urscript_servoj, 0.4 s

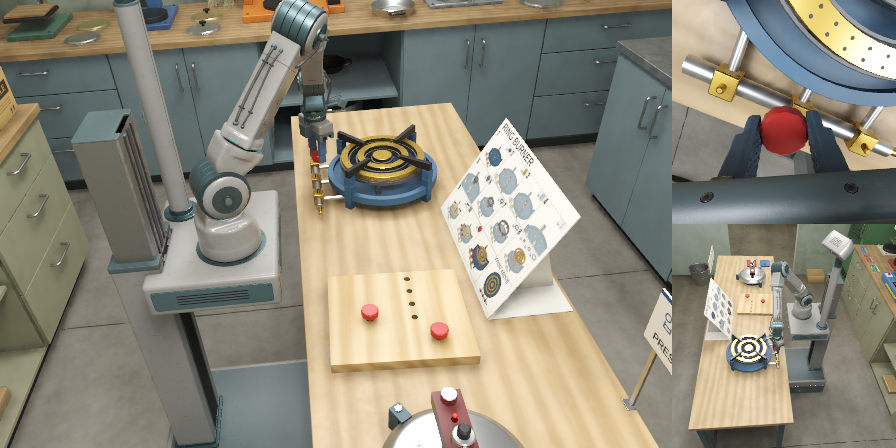R joints -21 33 46 118 -35 43 59, 289 368 101, 0 -1 -100, 51 -86 0, 35. Torso joints 556. Base. Camera 258 -1050 922, 4 80 -60, 99 -9 -5
servoj([-0.3632, 0.5838, 0.8084, 2.0651, -0.6168, 0.7578, 1.0307])
rq_move(173)
set_torso([0.556])
set_base([0.000, 0.000, 0.0000])

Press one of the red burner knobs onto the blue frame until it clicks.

servoj([-0.5078, 0.6747, 0.7817, 1.9007, -0.6328, 0.8343, 1.0958])
rq_move(196)
